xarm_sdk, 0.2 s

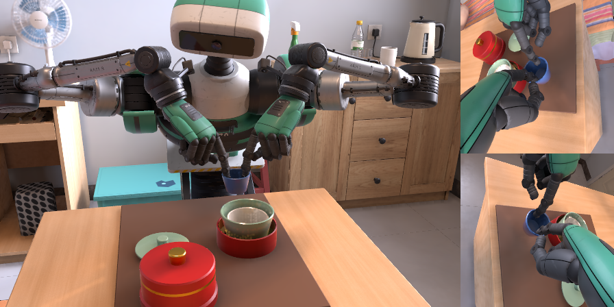R 463 -87 851, -9 -13 -99, 56 82 -16, 0, tips 33 79 94, 30 112 121, 5 40 64, -10 37 58, -22 37 54. L 460 71 851, -9 12 -99, -57 81 15, 0, tips 33 -78 95, 29 -111 121, 5 -40 64, -10 -37 59, -22 -37 54. Base. Camera 1281 -131 1194, -92 13 -36, 14 99 0
right.set_servo_cartesian([463.1, -87.2, 850.8, -170.8, 0.1, 145.7])
right.set_gripper_position(0)
right.move_thumb(32.9, 78.5, 94.3)
right.move_index(29.5, 112.1, 120.7)
right.move_middle(5.1, 40.2, 64.2)
right.move_ring(-10.1, 37.4, 58.4)
right.move_little(-22.2, 37.5, 54.5)
left.set_servo_cartesian([460.5, 71.4, 850.9, 171.4, 0.1, -144.9])
left.set_gripper_position(0)
left.move_thumb(32.7, -78.2, 94.5)
left.move_index(29.1, -111.4, 120.7)
left.move_middle(5.3, -40.3, 63.7)
left.move_ring(-9.5, -37.2, 58.6)
left.move_little(-22.0, -37.4, 54.2)
base.move(0.0, 0.0, 0.0)

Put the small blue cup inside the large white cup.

right.set_servo_cartesian([475.5, -88.3, 875.8, -170.6, 0.3, 145.2])
right.move_thumb(32.9, 78.5, 94.2)
right.move_index(24.7, 99.5, 124.6)
right.move_middle(5.0, 40.0, 64.9)
right.move_ring(-10.2, 37.5, 58.3)
right.move_little(-21.7, 37.5, 55.0)
left.set_servo_cartesian([473.0, 72.7, 875.8, 171.1, 0.2, -144.5])
left.move_thumb(32.6, -78.0, 95.2)
left.move_index(25.1, -98.3, 124.7)
left.move_middle(5.3, -40.3, 63.6)
left.move_ring(-9.6, -37.0, 59.2)
left.move_little(-22.1, -37.3, 54.0)
